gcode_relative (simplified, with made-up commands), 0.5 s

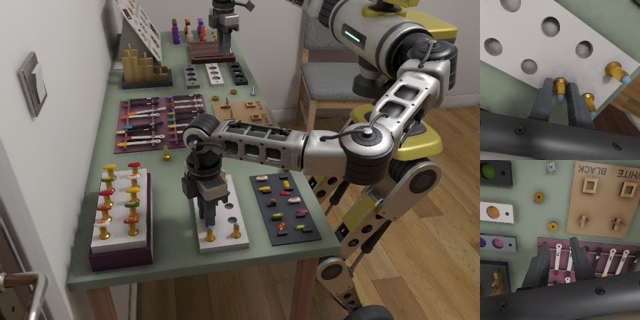R 360 -350 182, 1 0 -100, -26 97 0, 27. L 532 247 37, 0 0 -100, -26 97 0, 20. Base. Camera 627 886 636, -21 -79 -57, -97 25 1

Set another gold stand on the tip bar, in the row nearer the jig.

T2 G91 G1 X0.0 Y0.1 Z17.9 A0.0 B0.0 C0.0 S26.9
